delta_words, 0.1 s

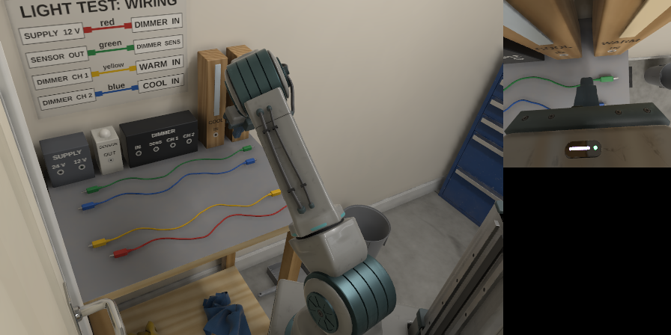R 9 687 1031, -20 92 34, 87 0 50, 0. Base. Camera 1616, 5 62 78, 100 -8 0

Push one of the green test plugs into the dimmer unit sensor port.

R right 2 down 20 away 14 tipaway 1 open 1 B500500500
